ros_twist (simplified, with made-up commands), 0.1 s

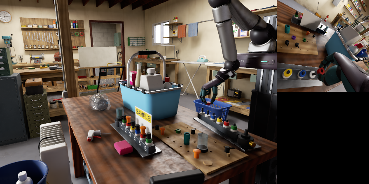R 352 -81 131, -1 0 -100, 81 -59 0, 16, tips 15 31 125, 24 62 125, 6 62 126, -10 42 56, -21 42 51. Base. Camera 1165 652 435, -44 -87 -22, -89 45 -3

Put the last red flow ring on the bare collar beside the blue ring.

twist: {linear: {x: -0.002, y: 0.001, z: -0.010}, angular: {x: 0.00, y: 0.00, z: 0.00}}
gripper: {position: 0.001}
thumb: {thumb_x: 0.000, thumb_y: 0.000, thumb_z: 0.000}
index: {index_x: 0.000, index_y: 0.000, index_z: 0.000}
middle: {middle_x: 0.000, middle_y: 0.000, middle_z: 0.000}
ring: {ring_x: 0.000, ring_y: 0.000, ring_z: 0.000}
little: {little_x: 0.000, little_y: 0.000, little_z: 0.000}
cmd_vel: {linear: {x: 0.000, y: 0.000}, angular: {z: 0.00}}
